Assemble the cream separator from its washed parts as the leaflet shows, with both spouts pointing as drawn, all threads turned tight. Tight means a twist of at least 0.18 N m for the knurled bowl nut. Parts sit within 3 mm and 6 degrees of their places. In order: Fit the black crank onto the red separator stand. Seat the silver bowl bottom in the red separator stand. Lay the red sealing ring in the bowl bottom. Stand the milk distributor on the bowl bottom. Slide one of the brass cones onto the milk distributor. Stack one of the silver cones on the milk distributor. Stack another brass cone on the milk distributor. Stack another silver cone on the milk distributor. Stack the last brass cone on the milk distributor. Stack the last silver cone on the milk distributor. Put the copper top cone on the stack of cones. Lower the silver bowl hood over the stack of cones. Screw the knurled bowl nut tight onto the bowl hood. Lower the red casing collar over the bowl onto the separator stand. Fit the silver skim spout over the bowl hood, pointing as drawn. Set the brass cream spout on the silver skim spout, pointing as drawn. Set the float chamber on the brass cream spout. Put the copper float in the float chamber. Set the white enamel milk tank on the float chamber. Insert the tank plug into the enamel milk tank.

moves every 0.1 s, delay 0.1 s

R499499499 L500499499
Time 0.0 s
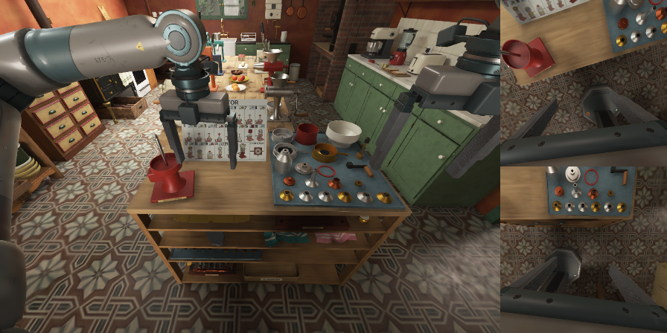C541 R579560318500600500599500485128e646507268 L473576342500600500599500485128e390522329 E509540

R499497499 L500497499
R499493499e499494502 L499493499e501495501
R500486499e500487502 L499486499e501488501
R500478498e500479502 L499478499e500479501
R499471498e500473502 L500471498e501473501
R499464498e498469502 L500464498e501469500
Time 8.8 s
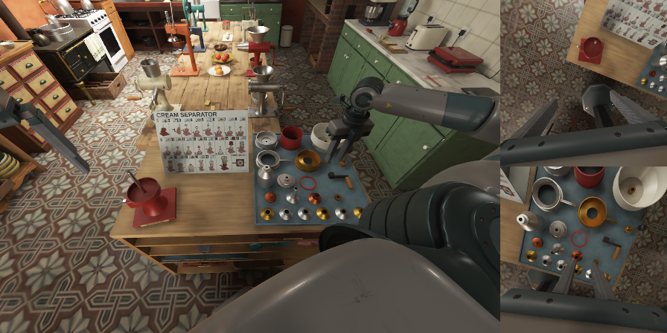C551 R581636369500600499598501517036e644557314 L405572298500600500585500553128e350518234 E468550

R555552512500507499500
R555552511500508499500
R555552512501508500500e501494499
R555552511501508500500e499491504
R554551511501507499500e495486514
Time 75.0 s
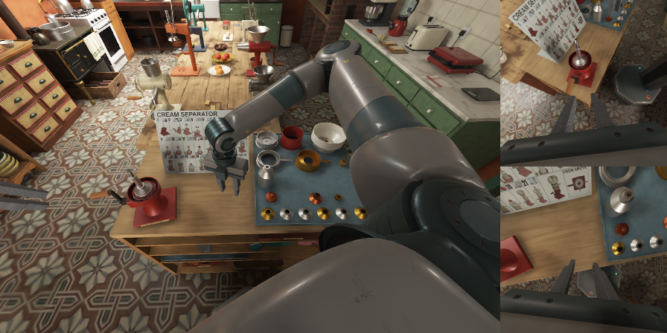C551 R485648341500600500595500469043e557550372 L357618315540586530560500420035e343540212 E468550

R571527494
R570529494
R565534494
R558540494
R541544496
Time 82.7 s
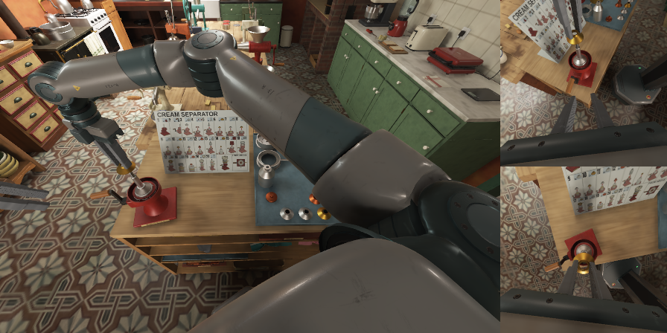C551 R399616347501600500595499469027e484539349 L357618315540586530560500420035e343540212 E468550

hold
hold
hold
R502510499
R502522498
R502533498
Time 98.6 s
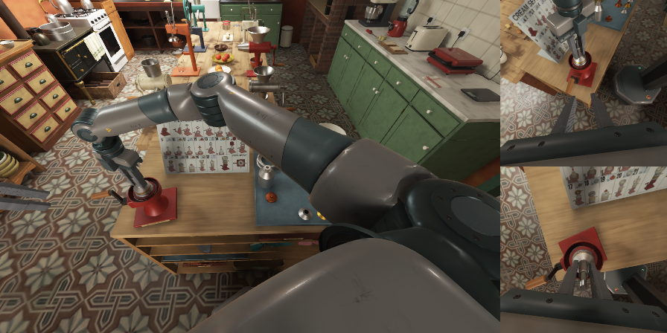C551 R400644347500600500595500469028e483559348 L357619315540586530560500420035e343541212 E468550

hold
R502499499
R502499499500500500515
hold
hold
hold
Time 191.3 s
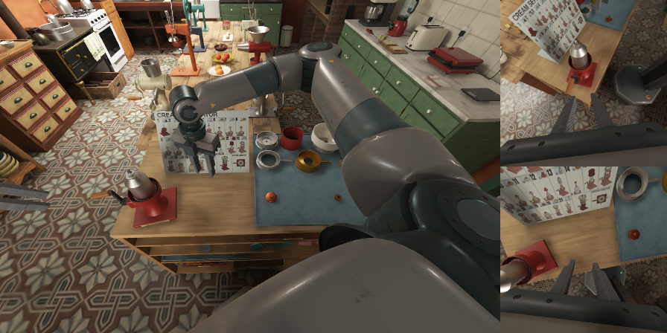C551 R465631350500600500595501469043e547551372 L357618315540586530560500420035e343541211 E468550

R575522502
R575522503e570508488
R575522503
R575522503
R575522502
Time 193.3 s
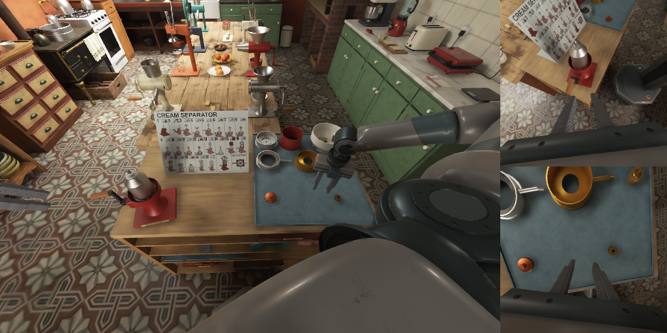C551 R581668357500600500595500469043e642552320 L356618315540586530560500420035e342541212 E468550

R556527502e508497484
R540526501e502500496
R524523500e497503504
R512516499
R504510499
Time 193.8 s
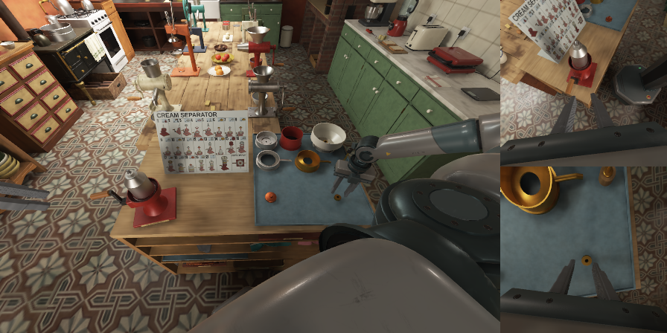C551 R598677358500600500595500469043e644551316 L356618315540587530560500420035e342541212 E468550

R501505499
hold
hold
hold
hold
hold
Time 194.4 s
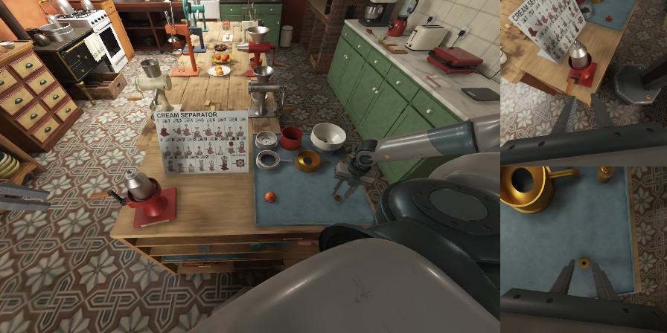C551 R599680358500600500595500469043e643552317 L356619315540587530560500420035e342541212 E468550

R499499499
R498499498
hold
hold
R499499499
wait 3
R502507499
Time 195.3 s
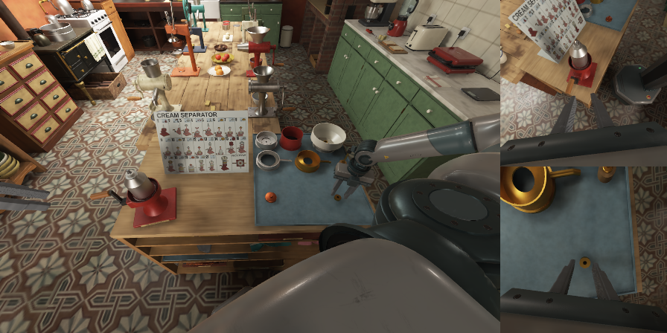C551 R598680358500600500595500469043e643552318 L356619315540587530560500420035e342541212 E468550

R503515499
R503519499
R501518500
R501512500
R501508499
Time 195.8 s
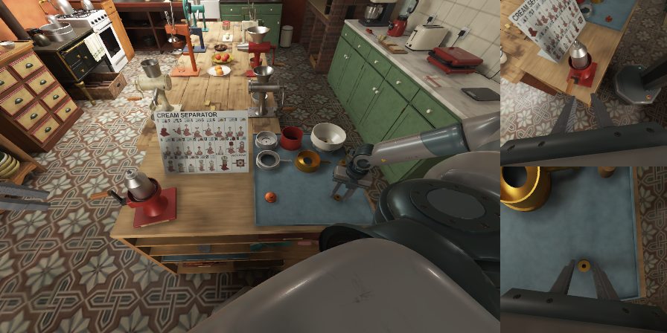C551 R599685358500600500595500469043e641554321 L356619315540587530560500420035e342541212 E468550

hold
R500501499
hold
R500499499500500500460
R500499499500500500460
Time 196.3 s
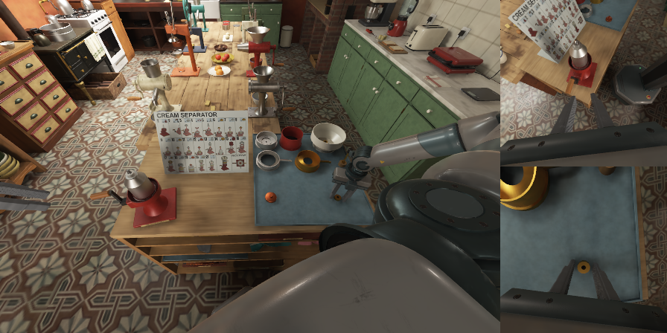C551 R599687358500600500595500469032e641554322 L356619315540587530560500420035e342541212 E468550

R500499499500500500468
hold
R499497499
R497486499500499500500
R493473499500498500500
R479461498500495500500
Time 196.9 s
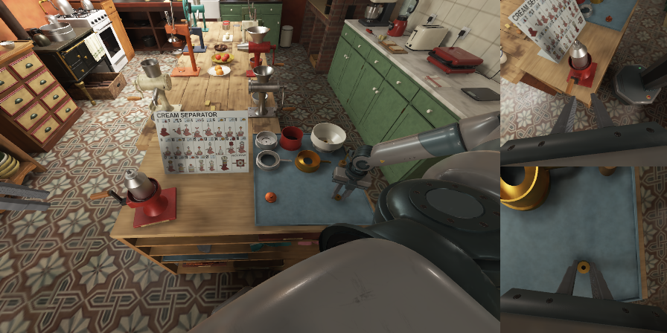C551 R599685358500600500595500469028e641554321 L356619315540587530560500420035e342541212 E468550

R462455497500492500500
R446458496500488500500
R435465496500485500500
R428471495500484500500
R426475495500483500500
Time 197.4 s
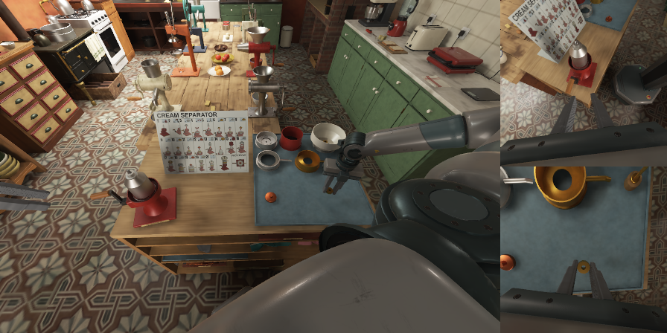C551 R579670357500600500599500484028e640553323 L356619315540587530560500420035e342541212 E468550

R425476495500483500500
R426476495500483500500e463511547
R425476494500483500500e456507551
R426475494500483500500e451506551
R425475495500483500500e447505551
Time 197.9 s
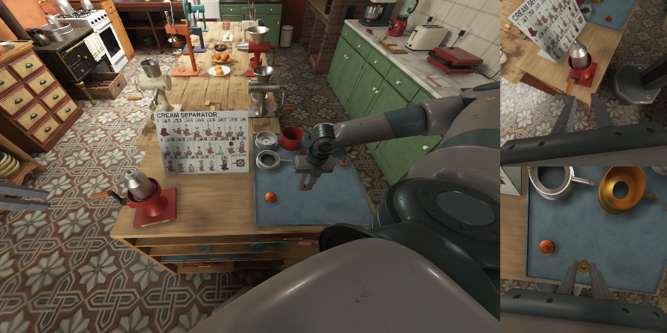C551 R551661355501600500600499506028e626557340 L357619315540587530560500420035e342541212 E468550

R426476495500483501500e441504549
R425476495500483501500
R425476494500483501500
R425475495500483500500
R425476494500484500500
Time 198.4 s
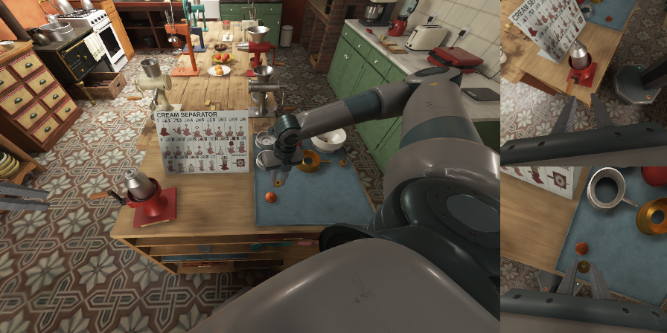C551 R525653354500600500596500526028e608558355 L357618315540587530560500420035e342541212 E468550

R426476495500484500500
R426476495500483501500e423492529
R426476495500483501500e424488525
R426476495500483501500
R426476494500483500500
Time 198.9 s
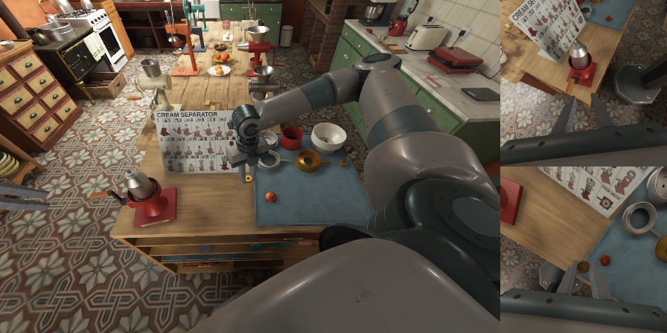C551 R496643352500600500588500547028e580556368 L357618315540587530560500420035e342540212 E468550

R426475494500483500500
R425476494500483501500
R425475495500483501500
R426476495500483501500
R426476495501484501500
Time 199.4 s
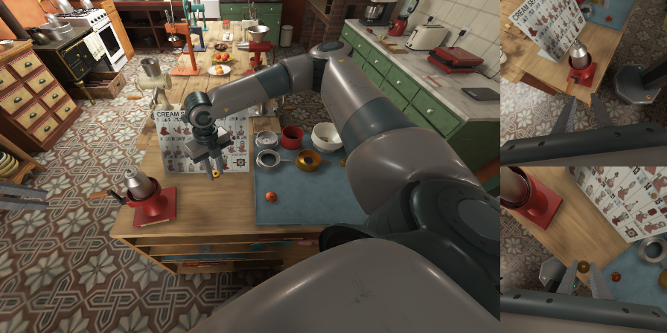C551 R465633350501600500574500568028e545550372 L357617315540586530560500420035e343540211 E468550

R427476495501484501500e426486490
R426476495501483501500e429488487
R426476495500483501500e429488483
R427476495500483501500
R427476496500483501500
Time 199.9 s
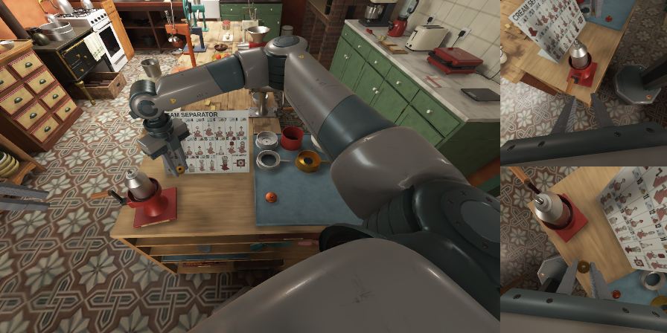C551 R436626349501600500557500582028e518546367 L357619315540586530560500420035e343541211 E468550

R427475496501483501500
R427476495501483501500
R429477495501484501500
R437485495501486501500
R449495497501489501500
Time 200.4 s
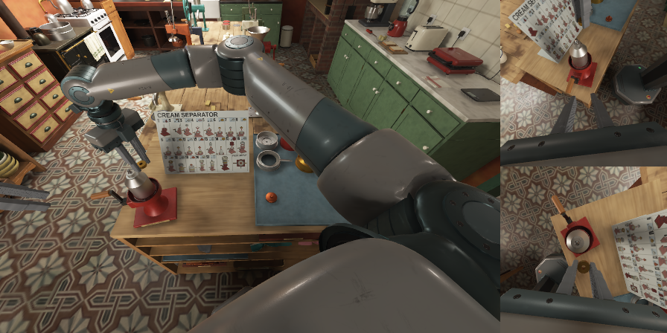C551 R408617347501600500538500593028e493544355 L357619315540586530560500420035e343541212 E468550

R467505498501492501500
R483510499
R494509500
R500506501
hold
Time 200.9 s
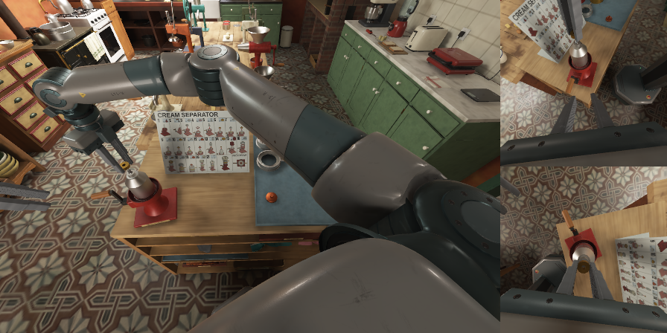C551 R399619347500600500531500595028e485546349 L357619315540586530560500420035e343541212 E468550

hold
hold
hold
R502499499
hold
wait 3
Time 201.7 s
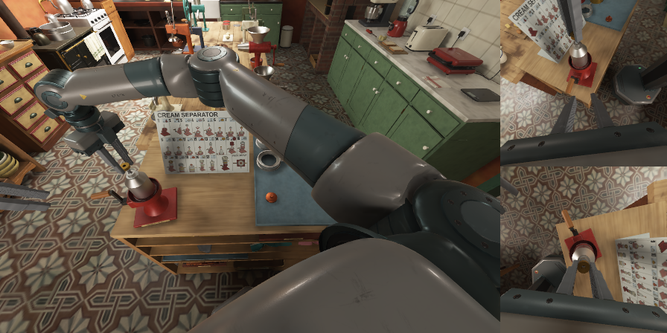C551 R399620347500600501531499595028e485546349 L357619315540586530560500420035e343541212 E468550

R504499500
hold
hold
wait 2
R503502499
R503506499
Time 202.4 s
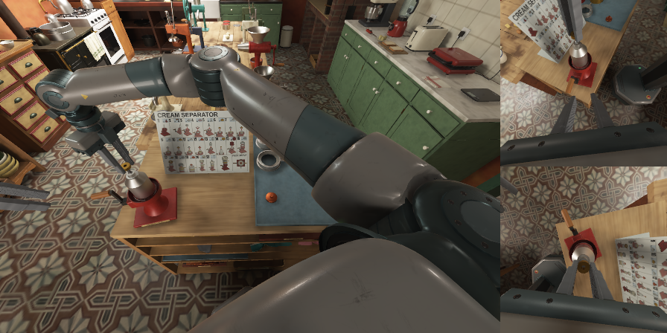C551 R399620347500600501531499595028e485546350 L357619315540586530560500420035e343541212 E468550

R503510499
R503511500
R502509500
R503507499
hold
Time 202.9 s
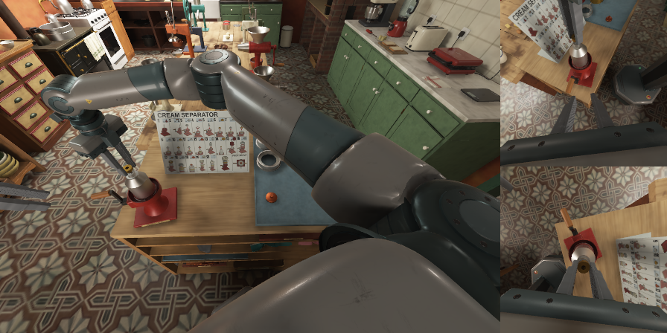C551 R400624347500600501531500595028e485549350 L357619315540586530560500420035e343541212 E468550

R503501499
hold
hold
R503500499500522500500
R503500499500544500500
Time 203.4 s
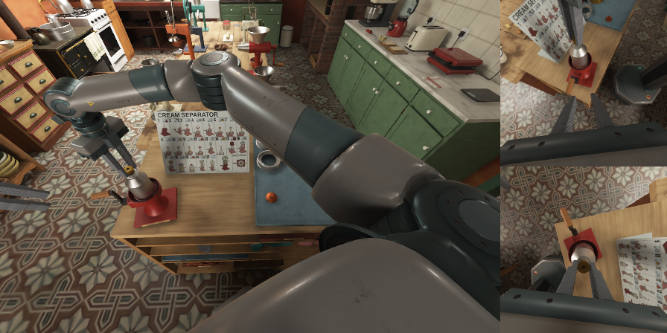C551 R400625347500600501534500594028e485549350 L357619315540586530560500420035e343541212 E468550

R503500499499563500500
R503500499499571500500
R503500499499574500500
R503500499499576500500
R503500499499576500500
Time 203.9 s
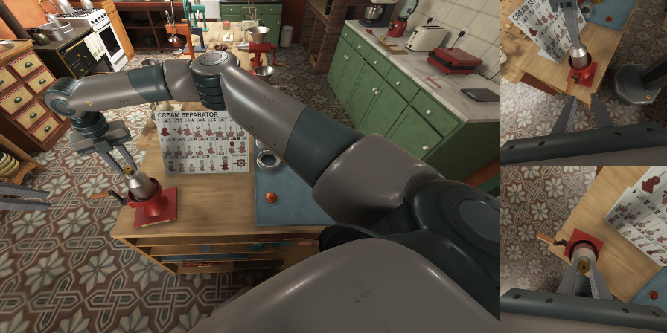C551 R400625347500600500594500533028e485548350 L357619315540586530560500420035e343541212 E468550

R503500499500576500500
R502500499500576500500
R502500499500576500500e496497497 Le500503504
R502500499500576500500
R502500499500576500500
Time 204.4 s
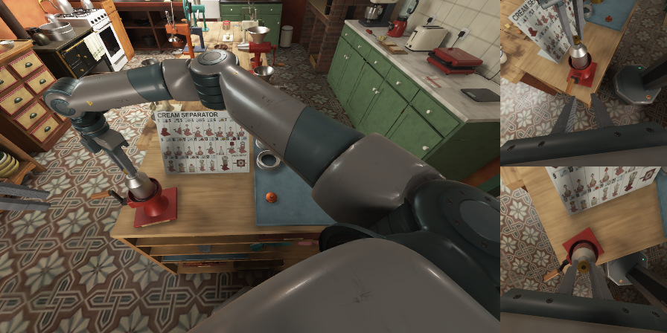C551 R400625347500600500584500446028e485548350 L357619315540586530560500420035e343541212 E468550

R502500499500576500500
R502500499500575500500
R502500499500575500500
R502500499500575500500
R502500499500575500500
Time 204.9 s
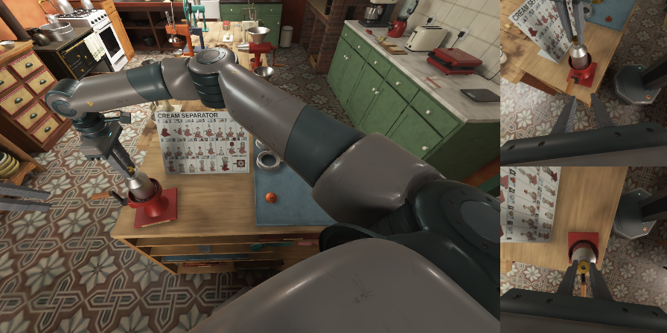C551 R400626347500600500500500400028e484547349 L357619315540586530560500420035e343542212 E468550

R502500500500575500500
R502500500500575500500
R502500500500576500500e495495496
R502500500500576500500 Le501499503
R502500500500576500500
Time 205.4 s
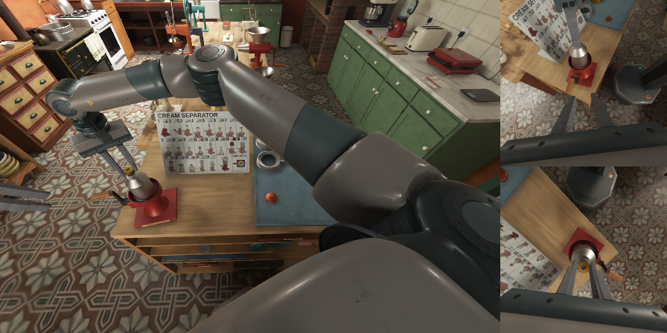C551 R399625347500600500416500445028e485545349 L357619315540586530560500420035e343541212 E468550

R502500500500575500500
R503500500500575500500
R503500500500575500500
R503500500500575500500
R503500500500575500500
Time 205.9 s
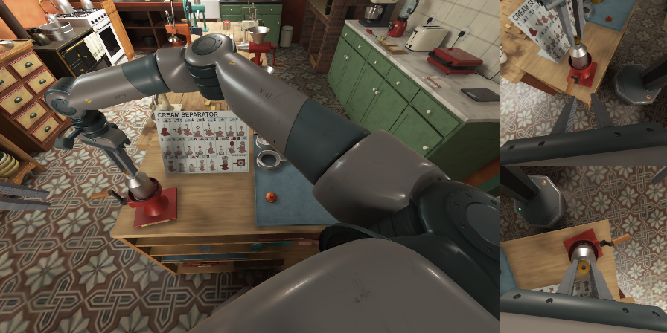C551 R400625347499600500413500550028e485541349 L357619315540586530560500420035e343540212 E468550

R503500500500572500500
R503500500500554500500
hold
hold
hold
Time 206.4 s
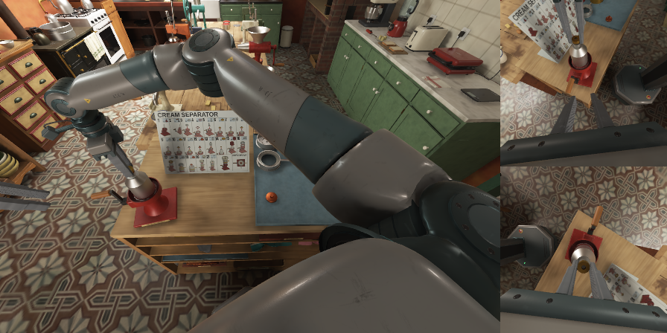C551 R400625347499600500461500592028e484539348 L357619315540586530560500420035e343540212 E468550

hold
hold
R502499499
hold
hold
hold
R502499499500500500500
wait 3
R502499499500500500510
R502499499500500500509
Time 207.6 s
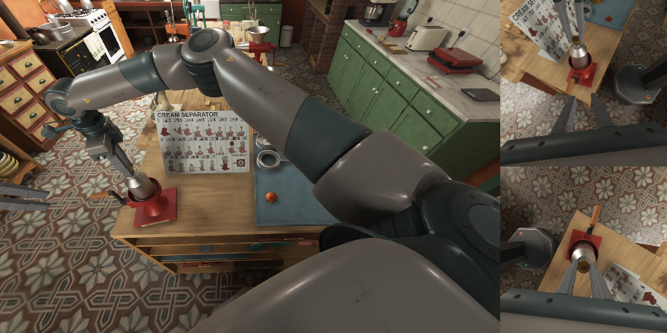C551 R399625347500600500463500593028e484539348 L357618315540586530560500420035e343540212 E468550

hold
hold
hold
R502499500500486500500
R503499500500465500500
R503499500500445500500
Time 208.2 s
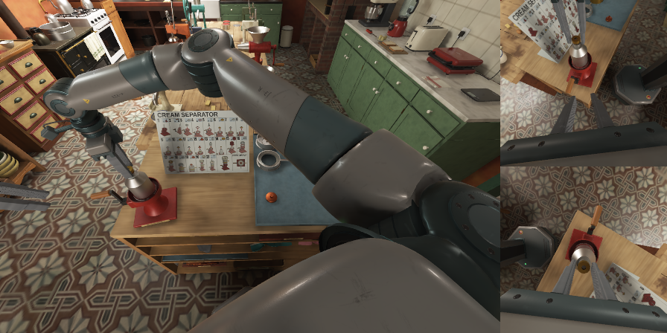C551 R399625347500600500457500590037e484539348 L357618315540586530560500420035e343540212 E468550

R503499500500432500500
R502499500500426500500
R502499500500423500500
R501499500500422500500
R502500499500422500500
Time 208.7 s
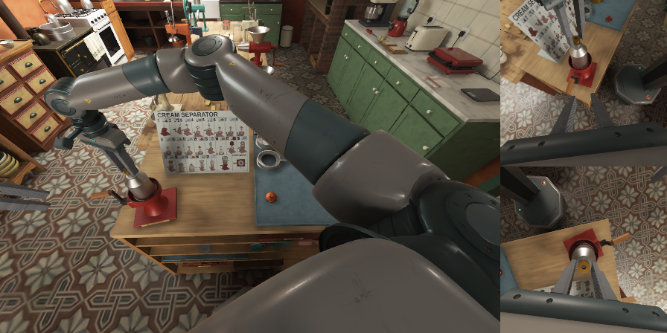C551 R400625347500600500401500512037e484542349 L357618315540586530560500420035e343540212 E468550

R501499499500422500500
R501499499500422501500
R501499499500422501500
R502499499500421501500
R502499499500421500500
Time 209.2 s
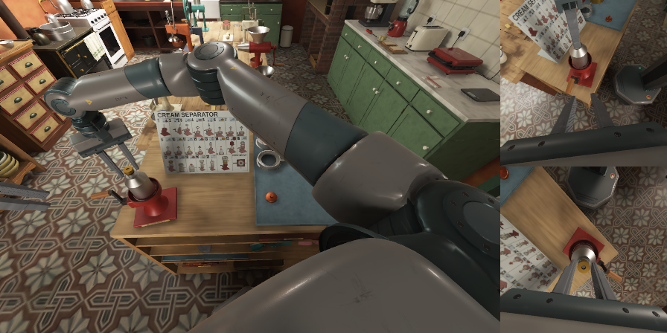C551 R399625347500600500431500428037e485544349 L357618315540586530560500420035e343540212 E468550

R502499499500422500500
R502499499500422500500
R502499499500422500500
R502499499500422500500
R502499499500422500500
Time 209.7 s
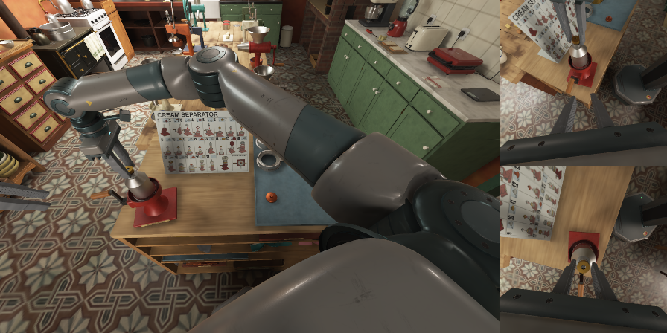C551 R400625347500600500527500404037e485546349 L357618315540586530560500420035e343540212 E468550

R502499499500422500500
R502499499500422500500
R502499499500422500500
R502499500500422500500
R503499500500421500500
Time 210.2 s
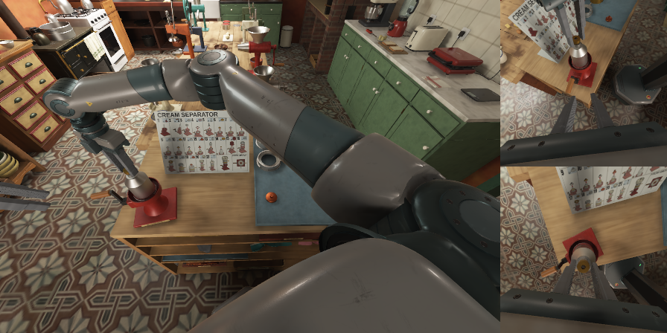C551 R400625346501600500599500484037e485548349 L357618315540586530560500420035e343540212 E468550

R503499500500421500500
R503499500500422500500
R502498500500422500500
R502498500500422500500
R501499500500422500500
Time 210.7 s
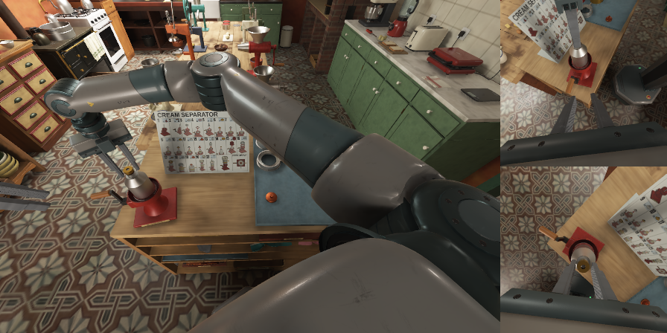C551 R400625347500600500564500577037e485549350 L357618315540586530560500420035e343540212 E468550

R502499500500434500500
R502499500500456500500
hold
hold
R502499499500497500463
